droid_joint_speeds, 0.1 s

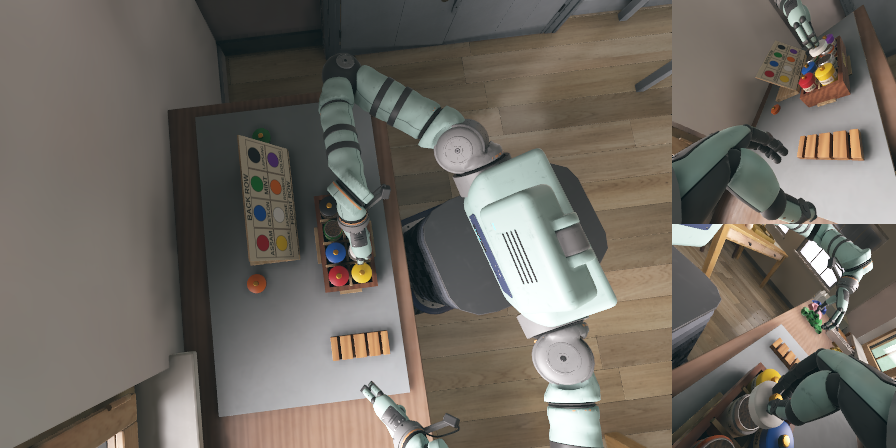R joints 71 76 -36 136 123 -78 20, 388 -123 153, 0 0 -100, 21 98 0, 6, tips 12 31 105, 17 50 105, 4 49 106. L joints 86 92 -59 124 125 -63 9, 469 201 165, 0 0 -100, -50 87 0, 59, tips 13 -3 105, 18 -75 105, 3 -75 105. Torso joints 140. Base. Camera 469 -70 1105, -5 -13 -99, -93 38 0

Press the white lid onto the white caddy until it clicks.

[-0.29, -0.02, 0.02, 0.06, -0.28, 0.19, -0.14, 1.00, 0.000, 0.000, 0.000, 0.000, 0.000, 0.000, 0.000, 0.000, 0.000, 0.00, 0.00, 0.00, 0.00, 0.00, 0.00, 0.00, 0.26, 0.000, 0.000, 0.000, 0.000, 0.000, 0.000, 0.000, 0.000, 0.000, 0.000, 0.000, 0.000, 0.00]
